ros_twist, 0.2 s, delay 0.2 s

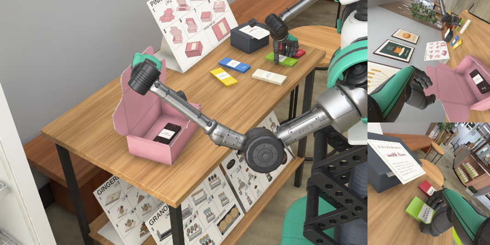R 306 -462 16, 0 -1 -100, -34 -94 1, 51, tips 15 12 124, 22 81 125, 4 75 125, -13 74 122, -28 75 109. L 639 189 292, 51 -34 -79, 15 94 -31, 22, tips 15 -28 124, 21 -65 125, 4 -65 125, -12 -67 122, -28 -68 109. Base. Camera 213 1254 1040, 22 -75 -62, -97 -24 -6

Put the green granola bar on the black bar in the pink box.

right_twist: {linear: {x: 0.003, y: 0.003, z: 0.067}, angular: {x: 0.00, y: 0.00, z: 0.00}}
right_gripper: {position: 0.030}
right_thumb: {thumb_x: 0.002, thumb_y: 0.030, thumb_z: -0.009}
right_index: {index_x: 0.001, index_y: -0.018, index_z: -0.005}
right_middle: {middle_x: 0.000, middle_y: -0.012, middle_z: -0.001}
right_ring: {ring_x: 0.000, ring_y: -0.006, ring_z: 0.001}
right_little: {little_x: 0.000, little_y: 0.000, little_z: 0.000}
left_twist: {linear: {x: 0.000, y: 0.000, z: 0.000}, angular: {x: 0.00, y: 0.00, z: 0.00}}
left_gripper: {position: 0.022}
left_thumb: {thumb_x: 0.000, thumb_y: 0.000, thumb_z: 0.000}
left_index: {index_x: 0.000, index_y: 0.000, index_z: 0.000}
left_middle: {middle_x: 0.000, middle_y: 0.000, middle_z: 0.000}
left_ring: {ring_x: 0.000, ring_y: 0.000, ring_z: 0.000}
left_little: {little_x: 0.000, little_y: 0.000, little_z: 0.000}
cmd_vel: {linear: {x: 0.000, y: 0.000}, angular: {z: 0.00}}
